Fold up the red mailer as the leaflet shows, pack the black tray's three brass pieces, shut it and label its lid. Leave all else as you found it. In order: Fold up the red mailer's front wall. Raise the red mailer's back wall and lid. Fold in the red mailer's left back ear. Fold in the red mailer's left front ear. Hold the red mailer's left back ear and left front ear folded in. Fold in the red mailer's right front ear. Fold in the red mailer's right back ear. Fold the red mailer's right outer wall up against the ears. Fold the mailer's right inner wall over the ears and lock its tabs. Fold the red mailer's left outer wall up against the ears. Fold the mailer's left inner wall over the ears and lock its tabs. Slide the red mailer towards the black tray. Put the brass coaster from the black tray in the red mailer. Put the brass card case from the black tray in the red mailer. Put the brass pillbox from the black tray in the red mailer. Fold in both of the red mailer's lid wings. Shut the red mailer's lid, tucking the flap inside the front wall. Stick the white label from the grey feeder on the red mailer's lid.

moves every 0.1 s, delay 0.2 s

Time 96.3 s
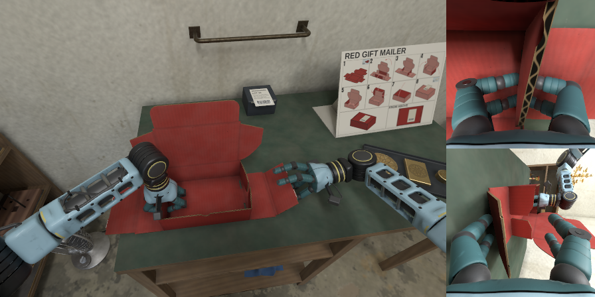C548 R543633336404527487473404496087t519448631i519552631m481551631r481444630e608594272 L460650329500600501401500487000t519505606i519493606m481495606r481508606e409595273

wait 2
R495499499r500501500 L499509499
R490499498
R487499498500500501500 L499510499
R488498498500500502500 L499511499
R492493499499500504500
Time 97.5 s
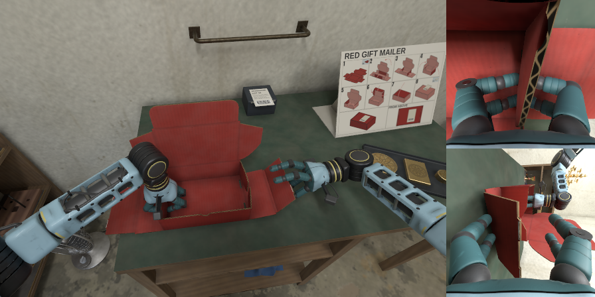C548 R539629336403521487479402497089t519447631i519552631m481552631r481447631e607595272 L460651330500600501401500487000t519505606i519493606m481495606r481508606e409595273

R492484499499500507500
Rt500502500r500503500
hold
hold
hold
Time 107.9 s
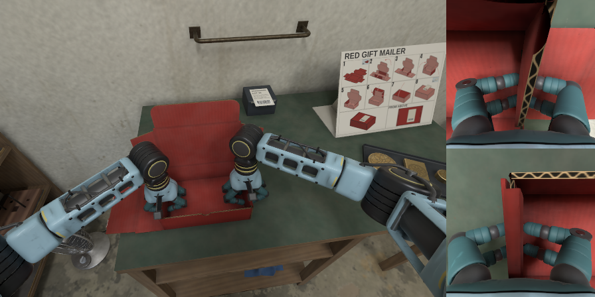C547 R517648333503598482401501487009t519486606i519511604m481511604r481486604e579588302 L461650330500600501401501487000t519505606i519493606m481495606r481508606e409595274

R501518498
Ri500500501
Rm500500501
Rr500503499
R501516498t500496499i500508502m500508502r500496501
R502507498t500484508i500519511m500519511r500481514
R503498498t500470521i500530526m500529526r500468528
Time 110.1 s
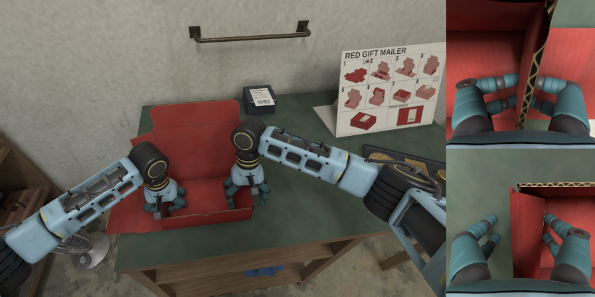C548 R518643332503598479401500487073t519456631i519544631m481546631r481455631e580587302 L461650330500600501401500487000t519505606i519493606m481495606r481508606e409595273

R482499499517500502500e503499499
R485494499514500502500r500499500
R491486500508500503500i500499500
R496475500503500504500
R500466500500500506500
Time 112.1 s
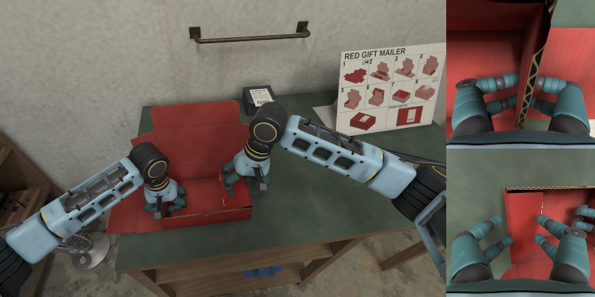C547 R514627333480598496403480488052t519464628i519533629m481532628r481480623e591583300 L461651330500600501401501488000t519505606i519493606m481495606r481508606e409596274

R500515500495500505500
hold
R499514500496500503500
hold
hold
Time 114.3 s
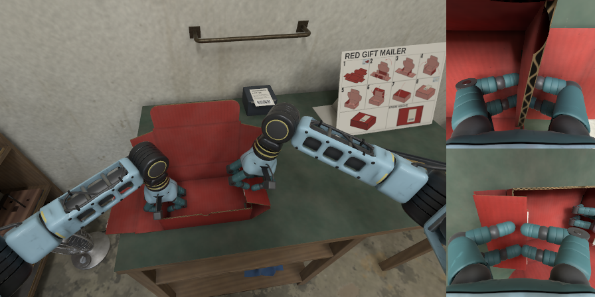C548 R516628333473596492405472489004t519486606i519507601m481507601r481495600e594584296 L461650330500600501401501488000t519505606i519493606m481495606r481508606e409595273

Ri500509503
hold
Rr500497501
hold
Rr500498501
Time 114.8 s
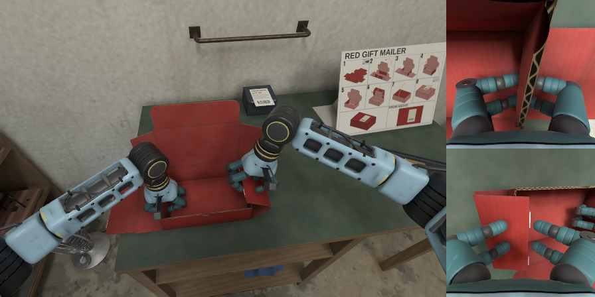C548 R517629333473596492404472489034t519475610i519525610m481525609r481476609e595584296 L461650330500600501401501488000t519505606i519493606m481495606r481508606e409595273

Rr500498501
R502496501501500505500
R508489501502501512500r500498501
R518486502501501522500r500499500
R527488503499501531500r500500499
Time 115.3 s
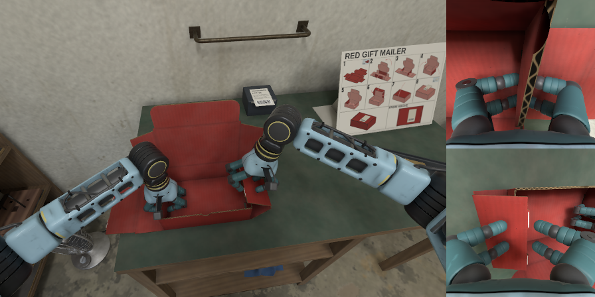C548 R517628333470595492405470489034t519475610i519525610m481525609r481474610e595584295 L461650330501600501401501488000t519505606i519493606m481495606r481508606e409595273

R533497503497501538500
R534509505496501541500
R527522505496501541500
R515533505496501539500
R500531502497502530500e489527487
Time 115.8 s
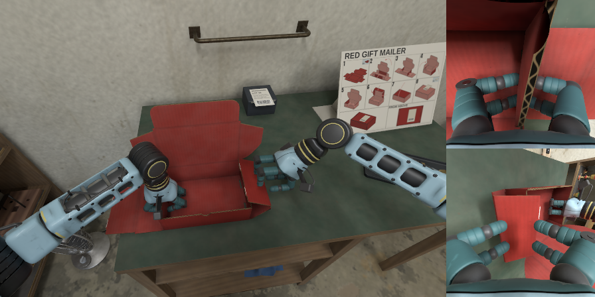C548 R528626334430570490430429492034t519475610i519525610m481525609r481475609e611582280 L460650330500600501401500488000t519505606i519493606m481495606r481508606e409595273

R486520499
R480506498
R481498498501500499500
R486493499501500496500
R488492499501500495500
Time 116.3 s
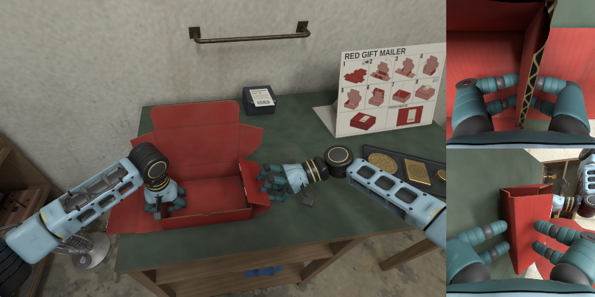C548 R526634334411544490456410495034t519475610i519525610m481525609r481475609e609591274 L461651330500600501401501488000t519505606i519493606m481495606r481508606e409595273

R487493499501500492500
R483495498501500488500
R481497498501500485500
R482499498502500484500r500499501
R484501498502500484500
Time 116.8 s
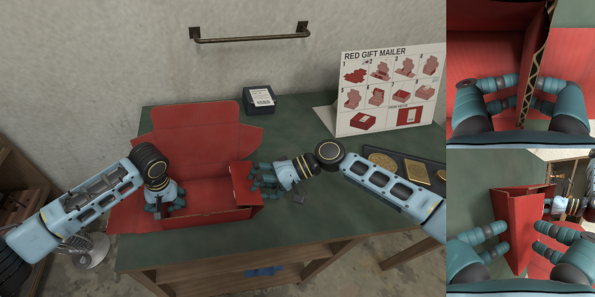C548 R520632333416554490447416494034t519475610i519525610m481525609r481475609e608590276 L460651330500600501401500488000t519505606i519493606m481495606r481508606e409596273

R486502498502500484500
R488503499501500482500
R491504500500500480500
R495506501499500478500
R497507501499499476500
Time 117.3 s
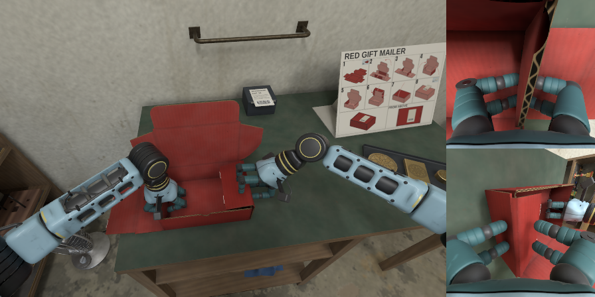C548 R514633333432573492428431492034t519475610i519525610m481525609r481474610e606588283 L460651330500600501401500488000t519505606i519493606m481495606r481508606e409595273

R498509500498499477500
R498510500496499478500
R498511500495499479500
R498512500495498479500i500499500r500501500
R500512500496498481500i500495499r500504499
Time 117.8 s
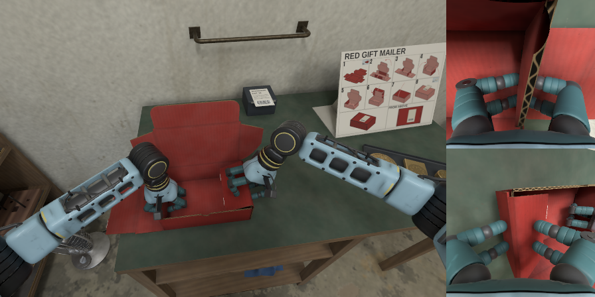C548 R514636333459590488410458493034t519475610i519525610m481525609r481474610e598586292 L461651330500600501401500488000t519505606i519493606m481495606r481508606e409596273

R502512500497498485500
R503511500497498488500i500495500r500499500
R504510500498498489500i500495500
R504509500498498490500i500498500
R505508500498499490500t500507496i500491494m500489494r500512493
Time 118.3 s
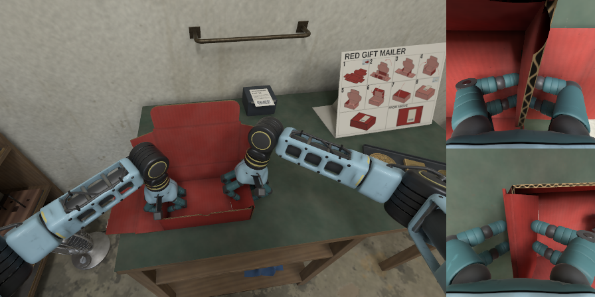C548 R515641333482597482402480492029t519475610i519520609m481525609r481476609e588586299 L461651330500600501401501488000t519505606i519493606m481495606r481508606e409595273

R505507500498499491500t500514491i500483487m500480487r500522485
R506507500498499492500t500517488i500479481m500476481r500525480
R504505500499498492500t500512491i500484486m500484488r500515488
R501503501500498492500t500512491i500484490m500487492r500515491
R500502500500498494500t500509492
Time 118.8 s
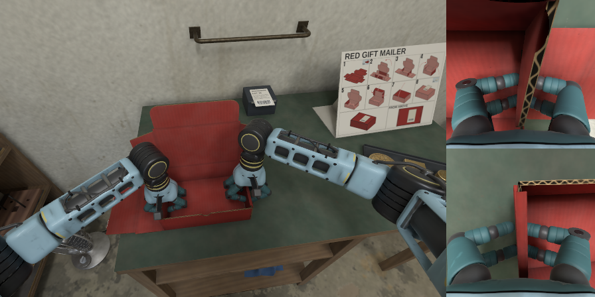C548 R518644332495598479401493491006t519487606i519508602m481509602r481490602e584586301 L461651330501600501401501488000t519505606i519493606m481495606r481508606e409595273

Rr500515491
Rt500508493i500486489r500516490
Ri500486488r500516489
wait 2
R499506500499498500500
R499510500499497500500r500516488
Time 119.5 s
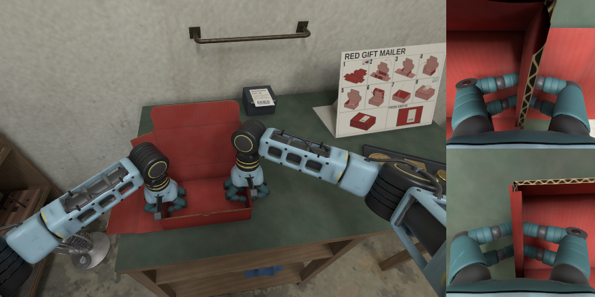C548 R518645333502598480401500490003t519488606i519507604m481508602r481490603e581586303 L461651330501600501401501487000t519505606i519493606m481495606r481508606e409596273

R499513500
R499517500i500486489r500515489
R499520500i500486490m500489493r500515490
R499522500r500515491
R499522500i500487491
R500502503499500500500 L500502503
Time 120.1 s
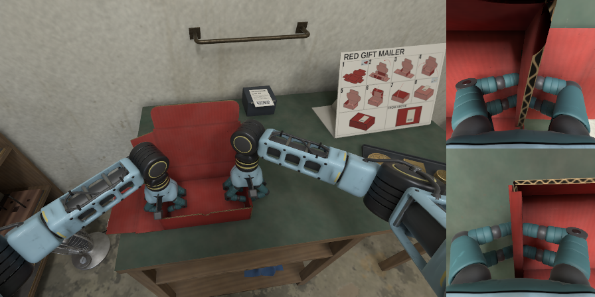C547 R518645334502598481401500489002t519488606i519507602m481508601r481490602e580586304 L461651331500600501401501487000t519505606i519493606m481495606r481508606e409596274

hold
L499502503500500500500
hold
L499503500
Rt500505496i500492495m500494496r500509495 L499504500
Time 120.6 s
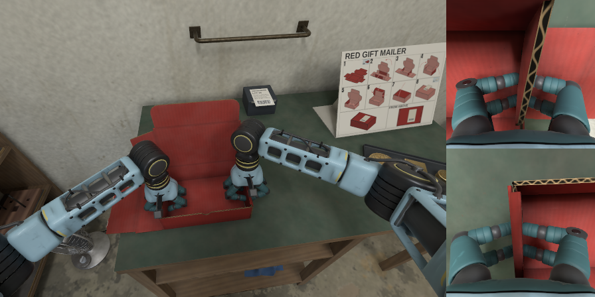C548 R518644333502598482401501490002t519488606i519507603m481508602r481490603e581586302 L461650330500600500401500487000t519505607i519493607m481495607r481508607e410595273

R502504500t500501500i500499500m500499500r500501500 L499506500
R504505500t500498500i500502500m500502500r500498500 L499508500
R505506500 L499510500
R505508500 L499511500
R505511500
R504513500r500501500
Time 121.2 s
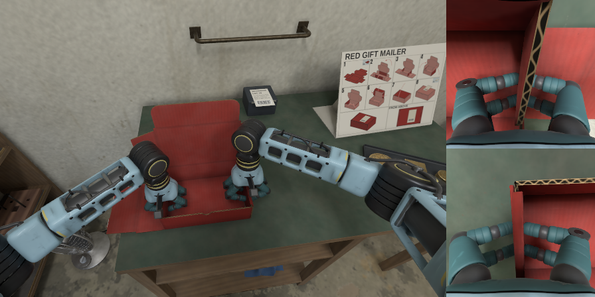C548 R518645333502598481401500489007t519486606i519510603m481511603r481488603e581586303 L461651330501600501401501487000t519505607i519493607m481495607r481508607e410595273

R503514501
R503513501
Ri500497500m500498500
hold
Ri500497499m500497500
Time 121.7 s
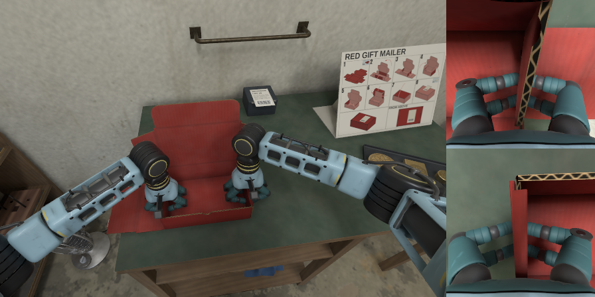C547 R519648334503598481401500489009t519486606i519511603m481512603r481488603e581587302 L461651331501600501401501487000t519505607i519493607m481495607r481508607e410595274

Ri500497499
Ri500496499m500497499
hold
R504509501
R504512500m500497499
R504514500
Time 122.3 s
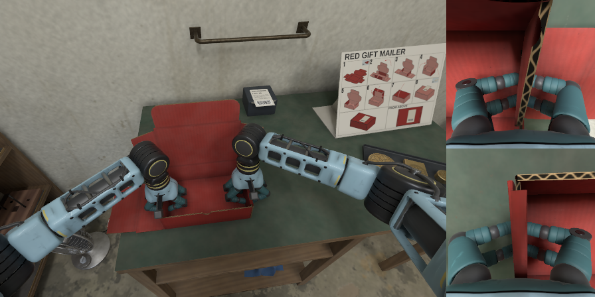C547 R519649334502598482401500489008t519486606i519510603m481511603r481489603e581587302 L461651331501600501401501487000t519505607i519493607m481495607r481508607e410595274

R504517500
R504522500i500496499m500497499
R505527500
R505528499i500496499
Ri500496498
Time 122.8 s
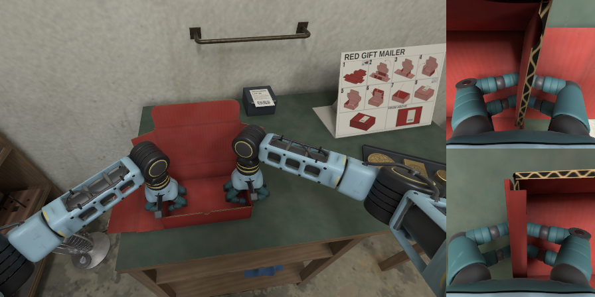C547 R518649335502599483401500489007t519486606i519510603m481511603r481488603e581588303 L461651331501600501401501487000t519505607i519493607m481495607r481508607e410596275

R501502503499500500500t500501499i500496498m500496498r500501499 L501502503
R501502503r500502499
L501502503500500500500
hold
Ri500496497
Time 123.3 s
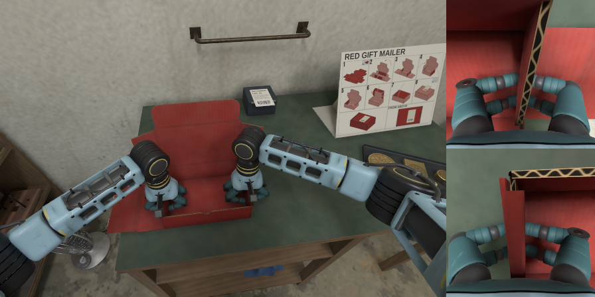C548 R518649335501599487401500489006t519486606i519509604m481510603r481488604e582587302 L461650331501600500401501487000t519505607i519493607m481495607r481508607e410595274

R501502499t500491501i500509501m500508501r500492502
R501500499t500488502i500514503m500513504r500489504
R501497499t500489502i500517504m500516505r500486505
R499493499t500496502i500511504m500510505r500492504
R499492499i500505503r500497502
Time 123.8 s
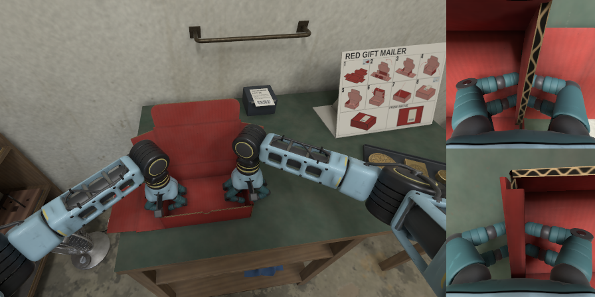C548 R518649335501599486401500489019t519479607i519514605m481515604r481483605e581587301 L461650331501600500401501487000t519505607i519493607m481495607r481508607e410595273

hold
hold
hold
hold
hold
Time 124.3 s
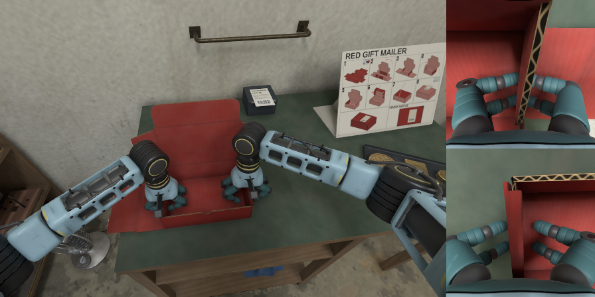C548 R518647334501599485401500489033t519475609i519525609m481525609r481476609e581587301 L461650330501600500401501487000t519505607i519493607m481495607r481508607e410595273

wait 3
R500498499499500500500t500490509i500512510m500512510r500488510 L499501499t500495497i500508495m500507495r500493495
R500496498498499500500t500483519i500516521m500516521r500483521 L499500499t500499500i500499500m500500501r500501500
R500494498497499499500t500486519 L499498499t500502500i500498500m500498500r500502500
R500493498497499499500i500508512m500509512r500492512 L498496499t500504500i500496500m500496500r500504500
R500495497497499499500t500496505i500506505m500512507r500495505 L497494499t500512500i500490500m500488500r500510500
R500496497497498499500m500513505 L495489499t500522503i500480504m500478503r500521505
Rm500512503 L493475500500500496500t500529514i500470519m500468517r500530520
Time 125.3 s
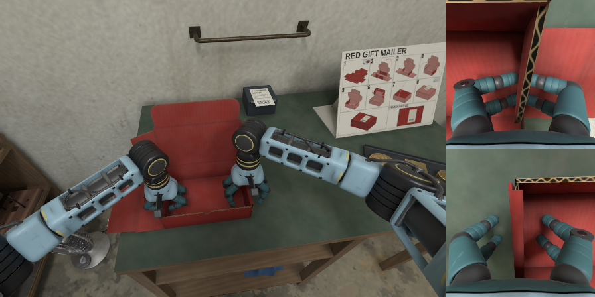C548 R518644334501598482401499488065t519459629i519540629m481535628r481459629e581586301 L461650330501600500401501487002t519508608i519490608m481493608r481511608e409595273

R500499498498499499500 L491461500501500491500t500523520i500479519m500475520r500525522
L490454501502499483500r500512513
L491457502503499476500t500506508i500493506m500492507r500506505
Rm500500499 L493465502504500472500t500503502r500502501
Rm500498499 L495473502504500474500m500498501
